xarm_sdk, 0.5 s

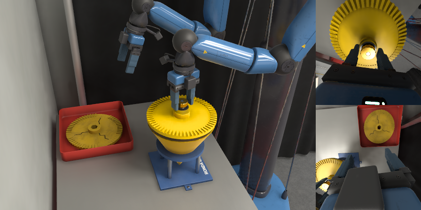R 392 -385 359, 29 -16 -95, -48 -88 0, 94. L 394 -121 299, 0 0 -100, -95 30 0, 51. Base. Camera 1176 433 941, -63 -53 -56, -65 76 0
right.set_servo_cartesian([392.3, -384.8, 358.9, 179.9, -19.0, -28.4])
right.set_gripper_position(847)
left.set_servo_cartesian([393.6, -120.9, 298.8, 179.8, 0.2, -107.5])
left.set_gripper_position(464)
base.move(0.0, 0.0, 0.0)

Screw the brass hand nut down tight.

right.set_servo_cartesian([392.4, -384.7, 359.2, 179.9, -19.0, -28.4])
left.set_servo_cartesian([393.3, -121.2, 298.7, 179.8, 0.2, -107.3])
left.set_gripper_position(247)
